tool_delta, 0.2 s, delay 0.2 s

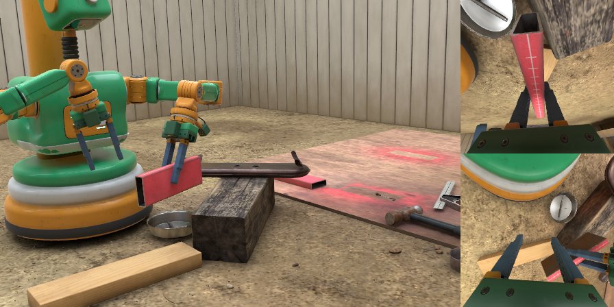R -320 287 1305, 20 97 14, 90 -24 36, 60. L -164 336 1286, -25 88 -42, 82 -4 -56, 24. Camera 537, -1 21 98, 100 5 0

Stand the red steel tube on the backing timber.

R500500500500500500500 L437482563509497520476
